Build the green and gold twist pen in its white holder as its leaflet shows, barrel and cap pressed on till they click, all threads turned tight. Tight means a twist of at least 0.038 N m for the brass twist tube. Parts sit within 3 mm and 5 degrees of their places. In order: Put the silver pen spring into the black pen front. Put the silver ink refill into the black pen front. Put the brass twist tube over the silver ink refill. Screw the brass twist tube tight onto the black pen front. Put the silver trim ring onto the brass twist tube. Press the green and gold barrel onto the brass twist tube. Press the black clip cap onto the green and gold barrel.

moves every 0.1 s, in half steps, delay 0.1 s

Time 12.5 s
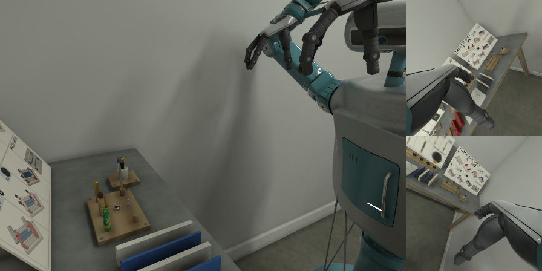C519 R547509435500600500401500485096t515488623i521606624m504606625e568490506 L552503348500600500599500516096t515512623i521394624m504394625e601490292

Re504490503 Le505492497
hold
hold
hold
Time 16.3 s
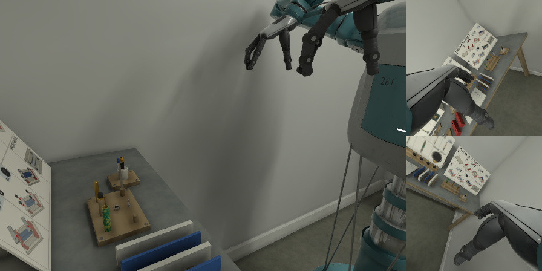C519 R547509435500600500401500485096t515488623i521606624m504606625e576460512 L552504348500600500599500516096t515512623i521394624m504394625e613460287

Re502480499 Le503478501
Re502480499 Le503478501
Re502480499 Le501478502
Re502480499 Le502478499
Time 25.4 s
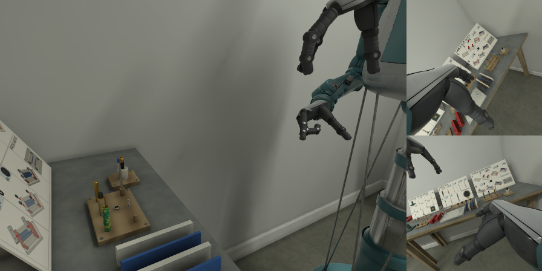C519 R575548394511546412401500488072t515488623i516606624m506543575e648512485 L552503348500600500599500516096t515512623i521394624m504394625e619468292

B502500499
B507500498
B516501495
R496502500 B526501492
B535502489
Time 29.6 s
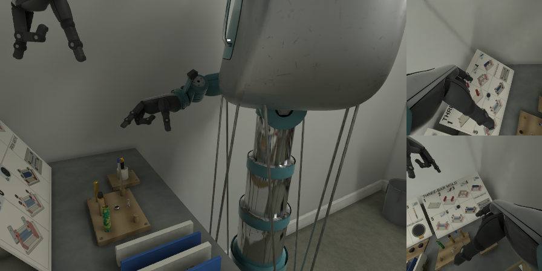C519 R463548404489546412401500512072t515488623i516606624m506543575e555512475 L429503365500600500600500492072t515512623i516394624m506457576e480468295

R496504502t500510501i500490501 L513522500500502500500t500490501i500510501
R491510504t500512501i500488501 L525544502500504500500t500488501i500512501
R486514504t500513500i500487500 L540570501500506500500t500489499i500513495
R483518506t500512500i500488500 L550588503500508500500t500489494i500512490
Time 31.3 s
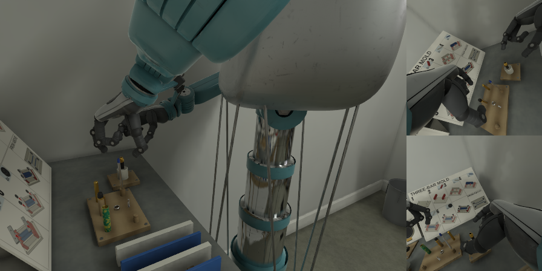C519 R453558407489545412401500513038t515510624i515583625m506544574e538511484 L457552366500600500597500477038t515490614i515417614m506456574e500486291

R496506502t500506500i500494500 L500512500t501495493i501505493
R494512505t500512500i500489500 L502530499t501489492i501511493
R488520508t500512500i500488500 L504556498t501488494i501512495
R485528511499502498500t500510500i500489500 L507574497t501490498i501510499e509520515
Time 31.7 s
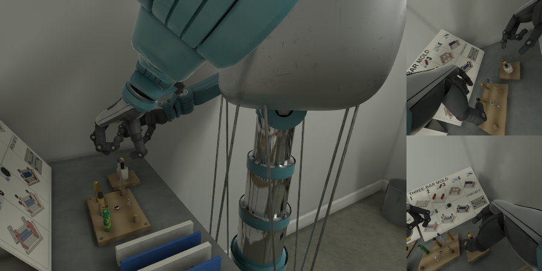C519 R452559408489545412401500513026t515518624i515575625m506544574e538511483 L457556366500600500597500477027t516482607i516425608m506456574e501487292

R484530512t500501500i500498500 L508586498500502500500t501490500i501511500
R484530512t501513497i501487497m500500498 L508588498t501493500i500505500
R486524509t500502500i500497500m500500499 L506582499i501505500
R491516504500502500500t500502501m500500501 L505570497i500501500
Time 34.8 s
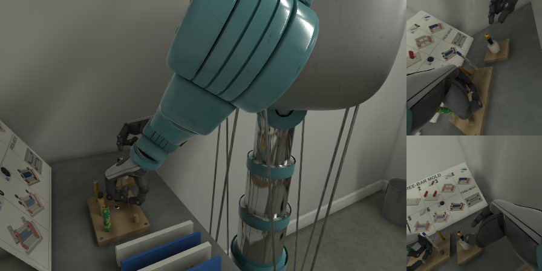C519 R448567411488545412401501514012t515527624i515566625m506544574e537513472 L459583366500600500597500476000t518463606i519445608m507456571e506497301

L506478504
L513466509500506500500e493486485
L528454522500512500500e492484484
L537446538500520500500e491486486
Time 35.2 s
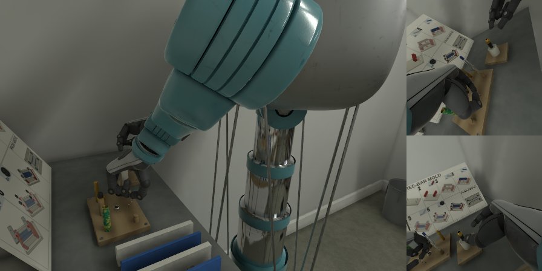C519 R448567411488545412401500514012t515527624i515566625m506544574e537513472 L460578367500600500597500474000t518463606i519445608m507456571e505495299

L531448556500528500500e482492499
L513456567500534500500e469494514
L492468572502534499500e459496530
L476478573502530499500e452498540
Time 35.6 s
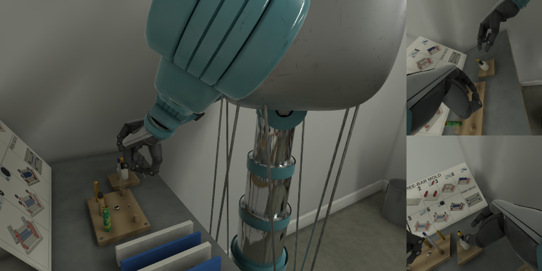C519 R448567411488545412401500514012t515527624i515566625m506544574e537513472 L466567379500600500589500454000t518463606i519445608m507456571e499493301

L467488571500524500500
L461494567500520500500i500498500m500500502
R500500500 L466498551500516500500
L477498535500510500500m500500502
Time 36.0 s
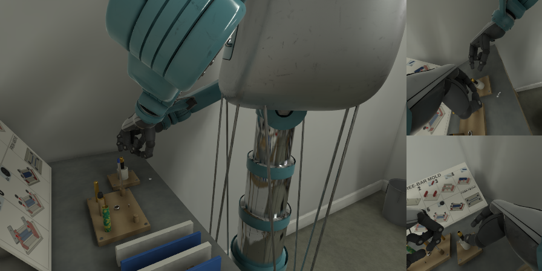C519 R448567411488545412401501514012t515527624i515566625m506544574e537514472 L459565393500600500580500440000t518462606i519445608m507457572e490493310

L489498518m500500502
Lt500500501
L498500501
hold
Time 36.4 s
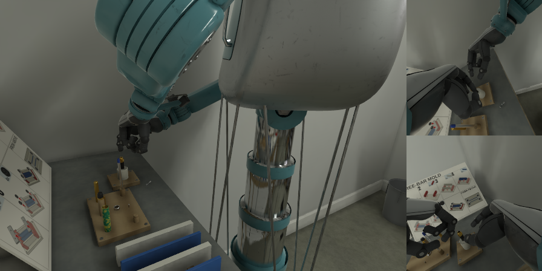C519 R448567411488545412401501514012t515527624i515566625m506544574e537514472 L457565396500600500578500437000t518462607i519444608m507457574e489493313

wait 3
R502502504 L506510499t500505500i499495500
R505506511 L514522498
R509512520 L526538499
R514516529 L530552499500502500500
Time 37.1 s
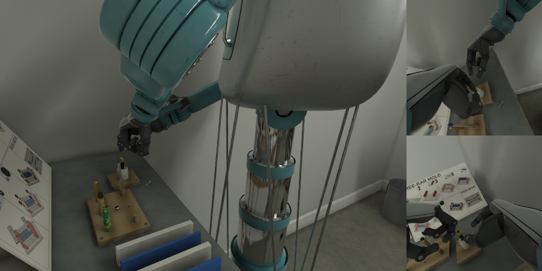C519 R448568413488545412401500514012t515527624i515566625m506544574e538514472 L458568396500600500578500437003t518466607i518440608m507456574e491495313

R517518532 L526562499
R514518531 L517564499e518520520
R511514524 L509560500
R507510515 L504552498
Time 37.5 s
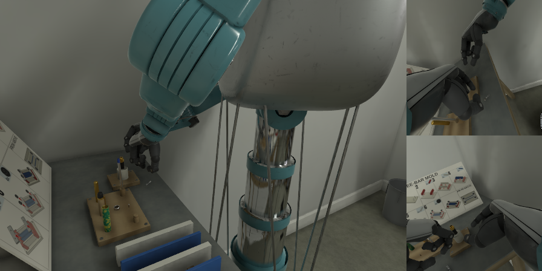C519 R451571419487545412401500514012t515527624i515566625m506544574e540514472 L463581396500600500577500437005t518467607i518439608m507456574e496500317

R503504507 L502540499
L500526500
L500514500
L498508501
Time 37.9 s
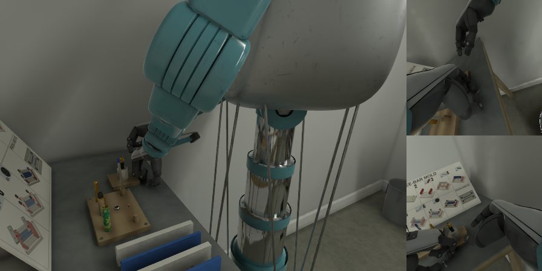C519 R452572420488545412401500514012t515527624i515566625m506544574e541514472 L463588396500600500577500437005t518467607i518439608m507456574e498502320

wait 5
L499504498
hold
Li499499501
hold
Li499498501
L499504498
hold
Lt500495500i500504501
hold
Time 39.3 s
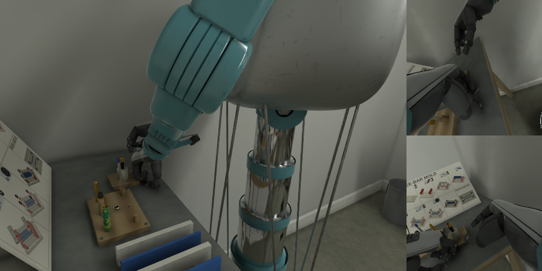C519 R452572420488545412401500514012t515527624i515566625m506544574e541514472 L463589396499600500577501436004t518467606i518439607m507457574e498502320

Li501505500
Li501505500
Lt500499500i501505500
Lt500499500i500504500
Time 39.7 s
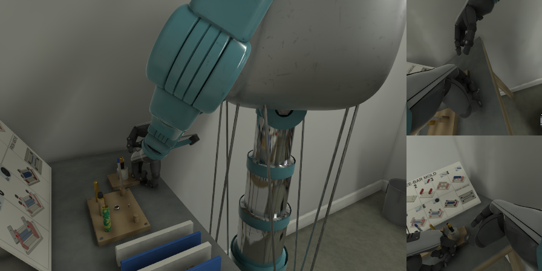C519 R452572420488545412401500514012t515527624i515566625m506544574e541514472 L463589396499600500577501437000t518462606i519445607m507457574e498502320

Lt500498500i500503500
Lt500500499i500501500
Lt500498498i500502499m500500497
hold
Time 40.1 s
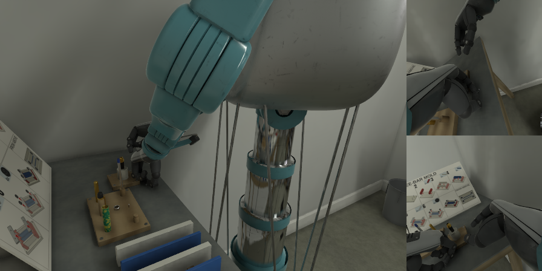C519 R452572420488545412401500514012t515527624i515566625m506544574e541514472 L463589396499600500577501437000t518462606i519447608m507457574e498502320

Lt500496498i500503499m500500497
Lm500500497
Lm500500497
Lm500500497
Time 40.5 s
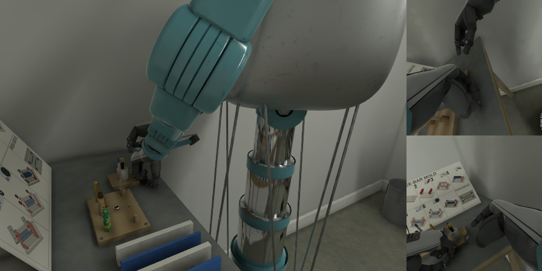C519 R452572420488545412401500514012t515527624i515566625m506544574e541514472 L463589396499600500577501437000t517462606i519447607m507456569e498502320

hold
Lm500500497
L502502499
L502498499
L502492499
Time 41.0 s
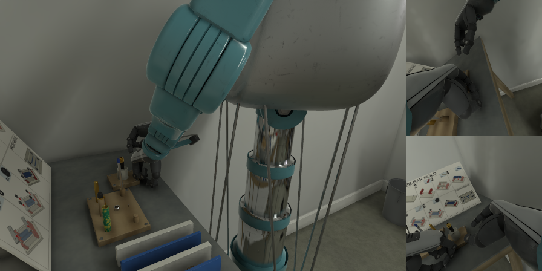C519 R452572420488545412401500514012t515527624i515566625m506544574e541514472 L463588396500600500577500437000t517462606i519447608m507456565e498502320

L502484499
L500476500t501497499m500499499
L499470498
L498472501
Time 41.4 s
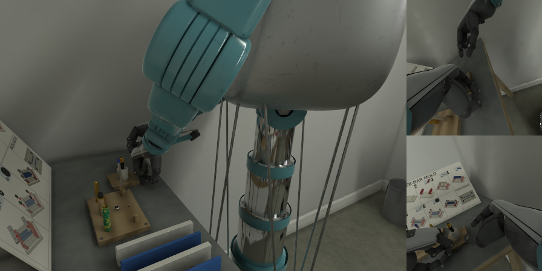C519 R452572420488545412401500514012t515527624i515566625m506544574e541514472 L463584396500600500577500437000t518462606i519447608m507455565e497501318

L500480500
L500490500
hold
hold
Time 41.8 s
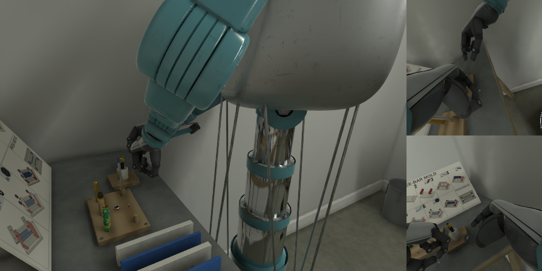C519 R452572420488545412401500514012t515527624i515566625m506544574e541514472 L463581396500600500577500437000t518462606i519447608m507455564e496500316

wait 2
R500504500 L498496501497502504500
R500506500 L496488502495506509500
R500510500 L495480503491510518500e495496498
R502514499 L494474501488514526500e495496498
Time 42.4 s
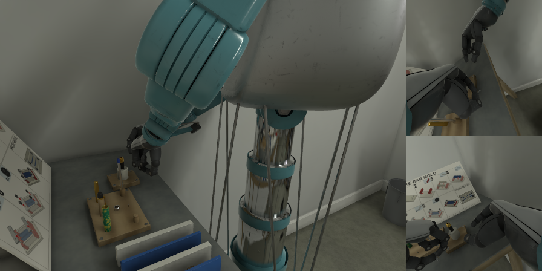C519 R452573420488545412401500514012t515527624i515566625m506544574e540514471 L462579396493600496575503434000t518462606i519447608m507455564e496500316

R500516500 L492470502487516528500
R500518500 L490470502485518529500
R500518500 L493472503485518529500
R500518500 L493470503486518531500
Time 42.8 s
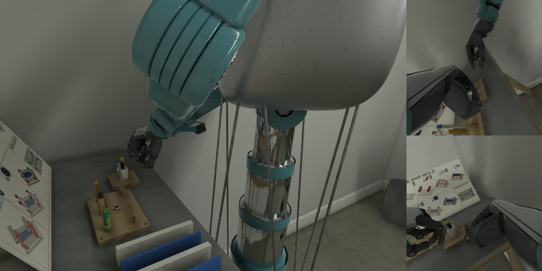C519 R452576420488545411401500514012t515527624i515566625m506544574e539514469 L460573396474596489566509425000t518462606i519447608m507455564e495499316

R500516500 L493470503486518531500
R500516500 L492472502485518529500
R498512501 L490472502485516529500
R500508500 L490472502486516531500e491494500
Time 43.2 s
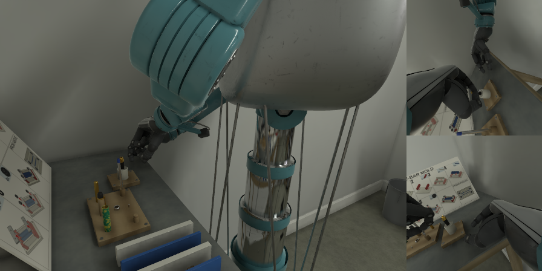C519 R452580420487545412401500514012t515527624i515566625m506544574e535514466 L457566396450585484552514416000t518462606i519447608m507455564e495499316

R500504500 L490472502486518531500
L489474501485518529500
L490476502485518529500
L488478503485516529500
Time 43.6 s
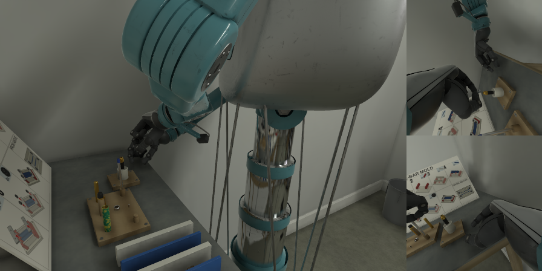C519 R452580420488545412401500514012t515527624i515566625m506544574e535514466 L454560397431571483537514408000t518462606i519447608m507455564e493498316

L489480505485516529500
L488482503486518531500
L488482503486518531500
L487482501485518529500t500498499i501504498
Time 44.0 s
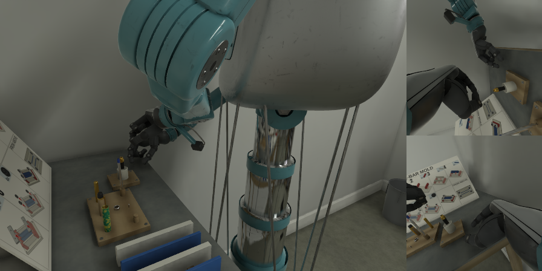C519 R452580420488545412401500514012t515527624i515566625m506544574e535514466 L451555398416552486523511403000t518462606i519447608m507455564e492497316

L486482504485518529500e486490502
L486482504485516529500e484490503
L486482504486516531500
L486482502486518531500
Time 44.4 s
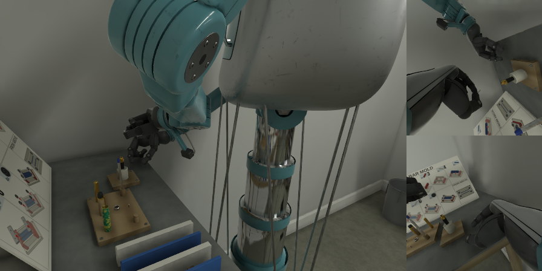C519 R452580420488545412401501514012t515527624i515566625m506544574e535514466 L448550399405532493509503400000t518462606i519448608m507455564e489496317

L486482502487518528500
L487484501486516526500
L490486502490512520500
L494492501493508514500
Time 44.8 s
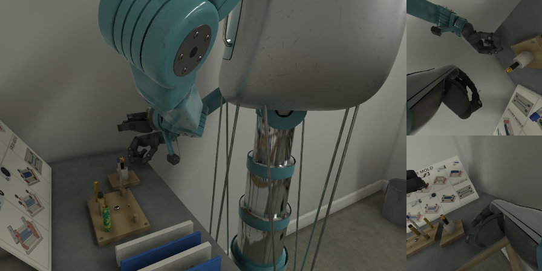C519 R452580420488545412401500514012t515527624i515566625m506544574e535514466 L446547400401515501498495400000t518462606i519448608m507455564e488494316

L496496500497504508500
hold
hold
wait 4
L500508500
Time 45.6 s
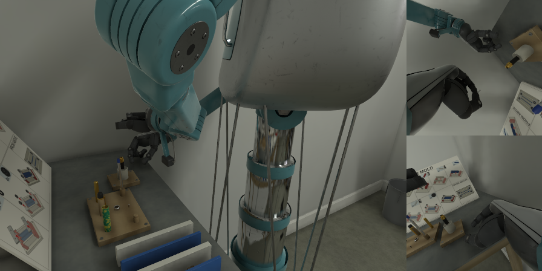C519 R452580420488545412401500514012t515527624i515566625m506544574e535514466 L445546400401510503496493400000t518462606i519448608m507455564e487494316

L500520500
L501536502
L503550501
L503556501e510518531
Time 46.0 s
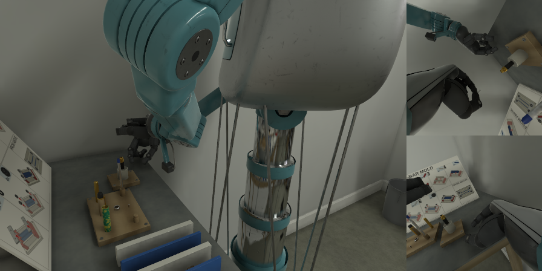C519 R452580420488545412401500514012t515527624i515566625m506544574e535514466 L445552400401510503496493400000t518462606i519448608m507455564e489497320

L502556499
L500548500
L500540500
L500526500
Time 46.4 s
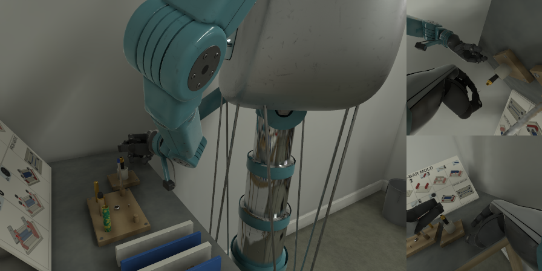C519 R452580420488545412401500514012t515527624i515566625m506544574e535514466 L445562400400509503496493400000t518462606i519448608m507455564e492500326

L502516499
hold
L500504500
hold
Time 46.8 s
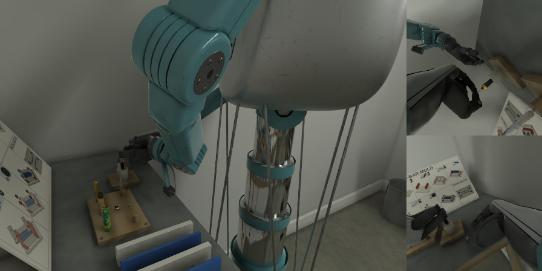C519 R452580420488545412401500514012t515527624i515566625m506544574e535514466 L445564400401510503496493400000t518462606i519448608m507455564e492501327

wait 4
L500502500
L501504502
L501506502
L500506500
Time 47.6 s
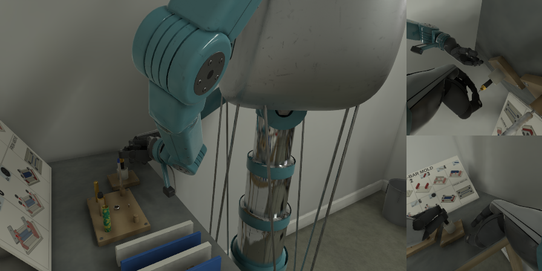C519 R452580420488545412401500514012t515527624i515566625m506544574e535514466 L445565400401510503496493400000t518462606i519448608m507455564e493501328

hold
L500502500
hold
hold
hold
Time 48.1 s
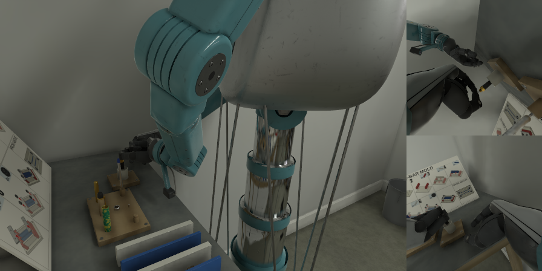C519 R452580420488545412401500514012t515527624i515566625m506544574e535514466 L445566400401510503496493400000t518462606i519448608m507455564e493502328

L500504500t500499500i500502499
L499506498t501500500i500501500
Lt500501500i500499500
Lt500502500i500498500
Lt500503500i500497500
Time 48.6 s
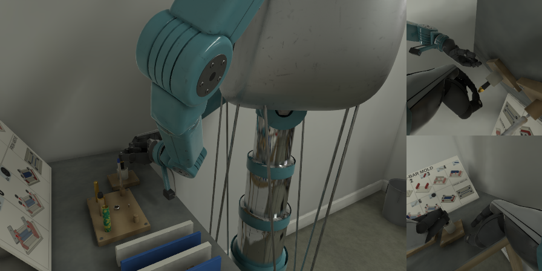C519 R452580420488545412401500514012t515527624i515566625m506544574e535514466 L445567400401510503496493400000t518463606i519448608m507455564e493502329

Lt500507500i499491500m500501504
Lt500506501i499491500m500500506
Lt500503500i499493500m499500506
Lm499500505
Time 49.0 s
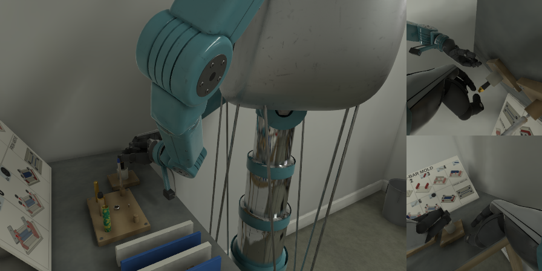C519 R452580420488545412401500514012t515527624i515566625m506544574e535514466 L445567400401510503496493400006t518468607i519440608m507456568e493502329

Lm500501504
Lm500500502
L500496500499500498500m500500502
L500486500500498496500m500500501
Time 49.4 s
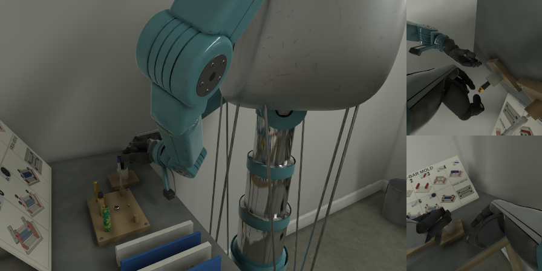C519 R452580420488545412401500514012t515527624i515566625m506544574e535514466 L445567400401510503496493400007t518469606i518437608m506456573e493502328

L501478497504494489500
L503472496508490483500
L502470495511488477500
L503476492513484472500
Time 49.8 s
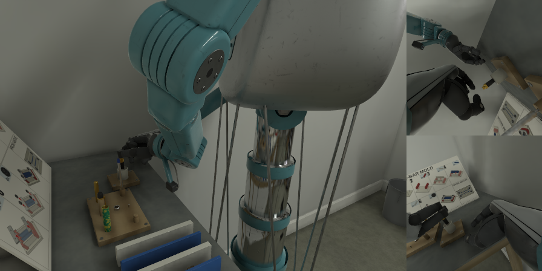C519 R452580420488545412401500514012t515527624i515566625m506544574e535514466 L445562399402519499501497400007t518469606i518437608m506457574e492499323

L503482488515482471500e493486477
L503484488515482471500
L503482488514482469500
L503484488516480468500
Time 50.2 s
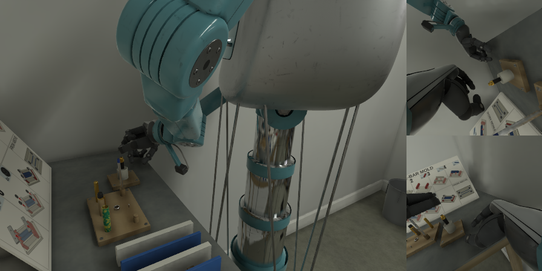C519 R452580420488545412401500514012t515527624i515566625m506544574e535514466 L446559397408537491512505401007t518469606i518437608m506457574e491497319

R498496496 L503484488516480468500
R497490493 L503484488514482469500
R495484489 L500484487514482469500
R493478485 L500486487514482469500
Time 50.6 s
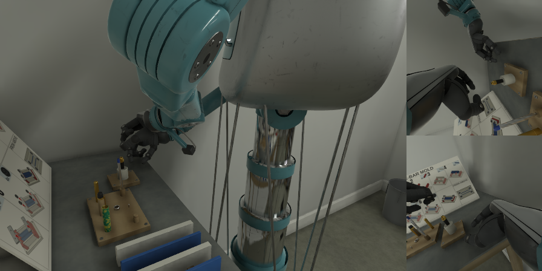C519 R451579419488545412401500514012t515527624i515566625m506544574e536514466 L448556394423561484529511405007t518469606i518437608m506457574e490494313

R492474482 L501488484516484468500e489480476
R492474482 L501492479515488466500
R492474482 L500496476515490466500
R493474481e501498517 L500498476517492466500
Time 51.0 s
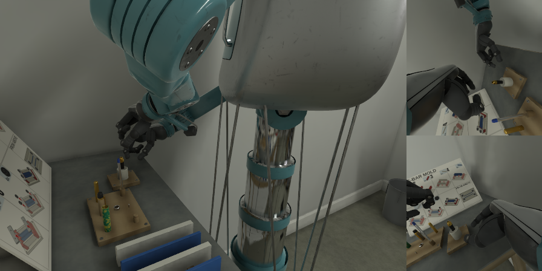C519 R450574416488545412401501514012t515527624i515566625m506544574e537514468 L449555390441579484542513410007t518469606i518437608m506457574e489490307

R494476483 L502500475516494464500
R492476484501500502500 L499498474516494464500
R491478486 L499500474517494466500
R493484490 L498502472517492466500
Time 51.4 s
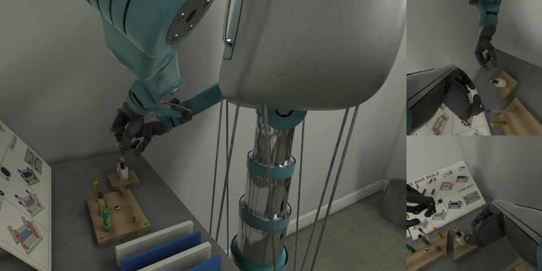C519 R448569412487545412401500514012t515527624i515566625m506544574e537514471 L449555386461592491548512413007t518469606i518437608m506457574e488485302

R497490495 L500504471516492464500
L501504473516494464500
L501514478515494471500
L499530483510496480500
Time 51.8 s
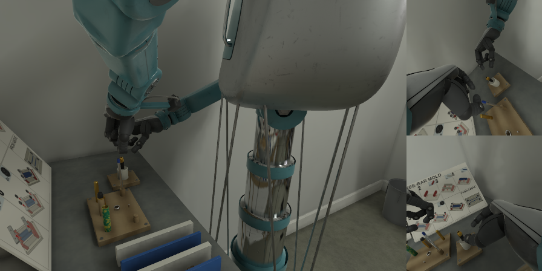C519 R448567411487545412401500514012t515527624i515566625m506544574e537514472 L451557380488599503556509418007t518469606i518437608m506457574e486477296

R499500498 L500536491505498487500
L501532497
L500522500
hold
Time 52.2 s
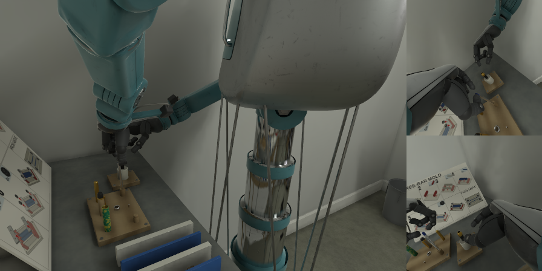C519 R447567411487545412401500514012t515527624i515566625m506544574e537514472 L451563378496600506558507419007t518469606i518437608m506457574e486479297

hold
hold
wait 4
Lt499495500i500505500
hold
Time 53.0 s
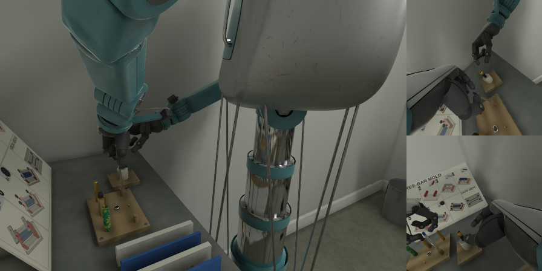C519 R447567411487545412401500514012t515527624i515566625m506544574e537514472 L451564378496600506558508419007t518469606i518437608m506457574e486479297

L501500497t500496500i501505500
Li501505500
L500500500i500505500
Lt500499500i500505500
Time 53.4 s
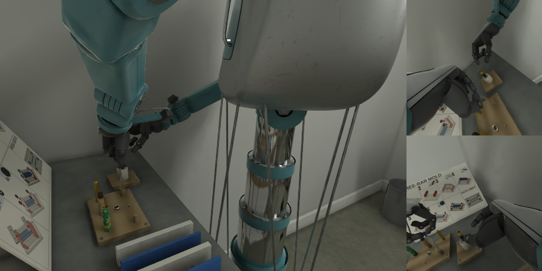C519 R447567411487545412401500514012t515527624i515566625m506544574e537514472 L451564378496600506558508419000t518464607i519444608m506457574e486479297

Lt500498500i501505499
Lt500500499i500502498
Lt500498498i500503498m500500497
hold
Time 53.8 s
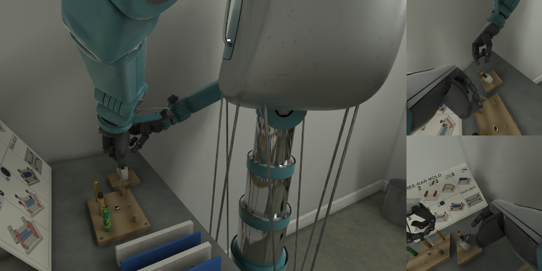C519 R447567411487545412401500514012t515527624i515566625m506544574e537514472 L451564378496600506558507419000t517464606i519447608m506457573e486479297

Lt501496498i501503498m500500497
Li501503499m500500497
Lm500500497
Lm500500497
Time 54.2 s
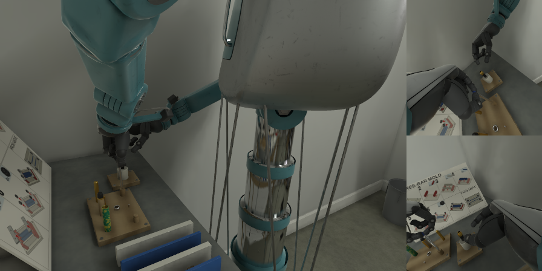C519 R447567411487545412401500514012t515527624i515566625m506544574e537514472 L451564378495600506558508419000t518463606i520447608m506456569e486479297

Lm500500497
hold
L503500501499500503500i500503498m500500497
L504500503498500505500
L504492503498500505500
